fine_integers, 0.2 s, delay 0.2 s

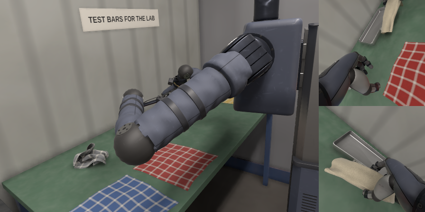R 529 -196 133, 0 0 -100, 99 -14 0, 60, tips 17 14 124, 23 90 128, 6 87 125, -10 43 56, -22 41 51. L 502 140 118, 0 0 -100, -74 67 1, 29, tips 15 -17 124, 15 -77 126, 6 -44 74, -10 -40 66, -21 -39 59. Base. Camera -49 822 530, 51 -80 -31, -86 -50 -9
52857,-19646,13254,23717,20579,-66,6014,1657,1361,12446,2312,9015,12795,630,8735,12548,-1046,4329,5605,-2201,4148,5061,50156,13967,11829,12775,-28692,-86,2852,1505,-1685,12424,1518,-7708,12573,601,-4366,7439,-989,-3989,6593,-2108,-3889,5925,0,0,0

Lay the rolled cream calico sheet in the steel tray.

53155,-19453,13343,23658,20656,-42,4530,1619,3375,12130,2317,9016,12812,629,7022,12253,-1066,4353,5597,-2165,4150,5056,50123,13960,11848,12774,-28692,-82,2876,1517,-1661,12425,1513,-7726,12575,570,-4377,7399,-992,-3995,6654,-2080,-3891,5926,1,0,4
